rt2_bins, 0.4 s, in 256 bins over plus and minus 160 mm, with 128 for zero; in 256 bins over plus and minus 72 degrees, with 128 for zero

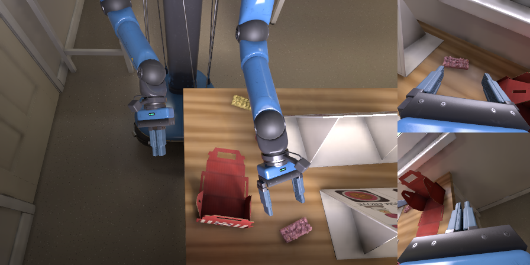R 557 -54 77, 86 10 -50, -7 -95 -31, 8. L 702 292 72, 77 27 -58, 34 -94 2, 89. Base. Camera 819 20 746, -44 6 -90, 1 100 6

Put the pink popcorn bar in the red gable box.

0 113 98 123 141 150 123 255 150 150 120 125 142 133 0 128 128 128
